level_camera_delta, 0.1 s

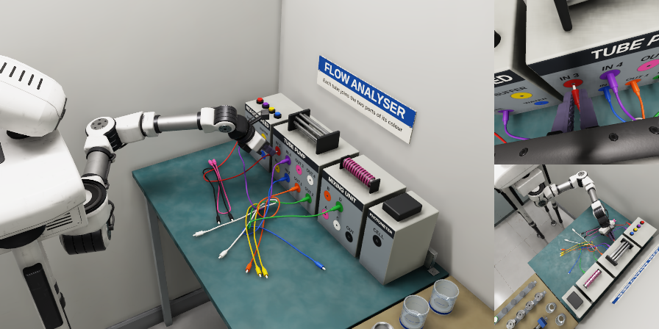R 73 890 1312, 61 72 33, 47 0 -88, 10. Base. Camera 1028, 0 58 81, 100 0 0

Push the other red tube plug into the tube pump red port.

R508500505501500499490 B500500500
